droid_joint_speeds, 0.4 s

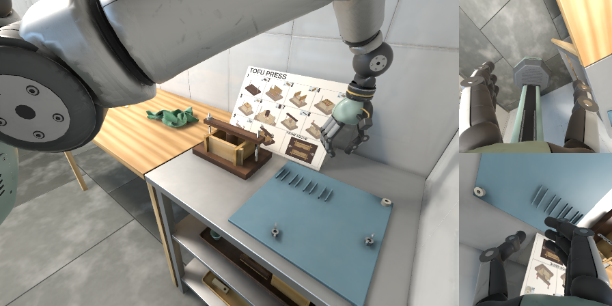R joints 6 115 -45 70 -61 38 -6, 256 -789 148, 1 3 -100, 28 96 3, 32, tips 0 -26 145, 23 24 147, 0 24 147, -23 24 147. L joints 118 8 -109 99 -71 25 -90, 486 -12 189, 0 0 -100, 0 -100 0, 126, tips 0 76 145, 23 -74 147, 0 -74 147, -23 -74 147. Torso joints 717. Base. Camera -195 -368 483, 81 -19 -55, -22 -97 0

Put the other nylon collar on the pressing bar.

[-0.39, -0.23, -0.28, -0.85, 0.26, 0.56, -0.52, 0.74, 0.000, 0.000, 0.000, 0.000, 0.000, 0.000, 0.000, 0.000, 0.000, 0.000, 0.000, 0.000, 0.00, 0.00, 0.00, 0.00, 0.00, 0.00, 0.00, 0.00, 0.000, 0.000, 0.000, 0.000, 0.000, 0.000, 0.000, 0.000, 0.000, 0.000, 0.000, 0.000, 0.000, 0.000, 0.000, 0.000]
